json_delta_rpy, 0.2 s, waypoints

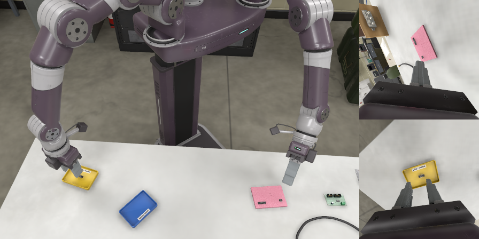R 164 -615 62, 0 0 -100, 87 49 0, 37. L 576 -78 67, 37 -60 -71, -13 72 -68, 0. Base. Camera 718 -568 847, -53 35 -78, 56 83 -1

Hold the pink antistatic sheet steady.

{"right": {"position": {"x": -0.7, "y": -0.9, "z": -2.6}, "rotation": {"roll": -0.4, "pitch": 0.0, "yaw": 0.0}}, "left": {"position": {"x": 1.0, "y": -0.2, "z": -3.0}, "rotation": {"roll": -0.3, "pitch": -0.3, "yaw": 0.3}}, "base": {"forward": -0.1, "left": 0.0, "turn_left": 0.0}}
